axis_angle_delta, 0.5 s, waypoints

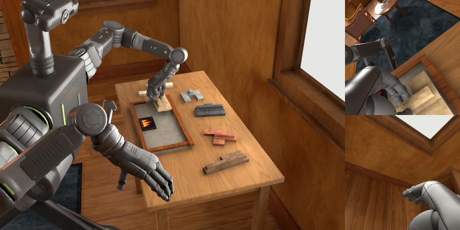R 409 -295 296, 0 0 -100, 100 0 0, 96, tips 15 -12 123, 21 106 124, 4 106 125, -13 107 122, -28 104 102. L 270 510 74, 0 0 -100, 91 41 0, 11, tips 15 -35 124, 23 -60 125, 6 -60 124, -10 -43 56, -22 -42 51. Base. Camera 602 -919 910, -15 83 -54, 99 15 -4

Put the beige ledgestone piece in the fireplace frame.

right position: 0.0 -0.1 0.0; rotation: 0.85 0.51 -0.11 0.1
left position: 0.0 0.2 -0.6; rotation: 0.63 -0.20 -0.75 0.5; gripper: 0.0; thumb: 0.2 -1.8 -0.7; index: -0.1 0.9 -0.3; middle: 0.0 0.9 -0.4; ring: 0.0 0.1 0.1; little: 0.1 0.1 0.1
base: 0.0 0.0 0.0
